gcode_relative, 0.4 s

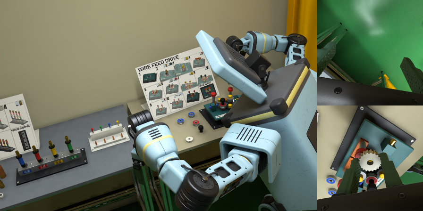R 393 -377 154, 0 11 -99, -100 -6 0, 34. L 373 421 249, 0 0 -100, 0 100 0, 110. Base. Camera -248 1123 1118, 51 -67 -54, -84 -53 -14

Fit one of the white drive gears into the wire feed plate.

T1 G91 G1 X-21.1 Y57.2 Z-16.2 A0.1 B0.1 C16.2 S0.0
